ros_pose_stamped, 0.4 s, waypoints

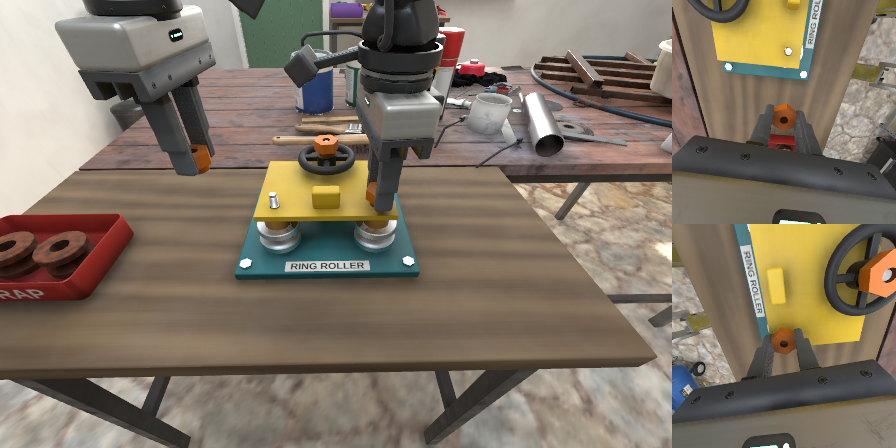R 393 -53 901, 0 0 -100, 99 13 0, 29. L 388 151 953, 0 0 -100, -99 11 0, 29. Base. Head 0 43. Camera 123 0 1099, 73 0 -68, 0 -100 0
right_pose: {position: {x: 0.3925, y: -0.0532, z: 0.9014}, orientation: {x: -0.659, y: -0.752, z: -0.001, w: 0.001}}
right_gripper: {position: 0.0285}
left_pose: {position: {x: 0.3881, y: 0.1514, z: 0.9535}, orientation: {x: -0.666, y: 0.746, z: 0.002, w: 0.001}}
left_gripper: {position: 0.0285}
base: {forward: 0.0000, left: 0.0000, turn_left: 0.000}
head: {pan: -0.001, tilt: 0.752}

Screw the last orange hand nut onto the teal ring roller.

right_pose: {position: {x: 0.3923, y: -0.0538, z: 0.9019}, orientation: {x: -0.657, y: -0.754, z: -0.002, w: 0.001}}
right_gripper: {position: 0.0435}
left_pose: {position: {x: 0.3880, y: 0.1512, z: 0.9536}, orientation: {x: -0.666, y: 0.746, z: 0.001, w: 0.001}}
left_gripper: {position: 0.0000}
